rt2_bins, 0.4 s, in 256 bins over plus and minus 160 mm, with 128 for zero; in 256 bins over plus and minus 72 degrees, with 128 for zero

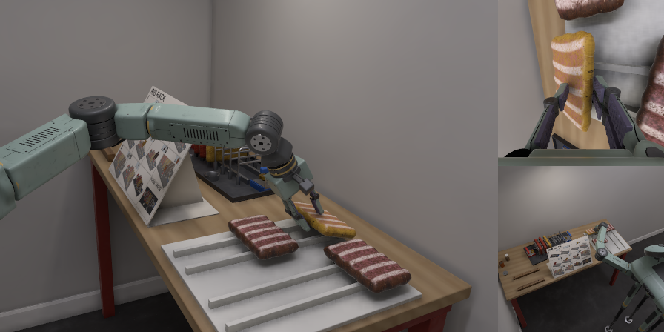R 919 41 58, 54 1 -84, -84 -3 -54, 39. Base. Camera 363 -736 505, 43 84 -34, 90 -44 5

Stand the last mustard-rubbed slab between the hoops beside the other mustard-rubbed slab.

0 128 128 141 128 128 128 213 128 128 128
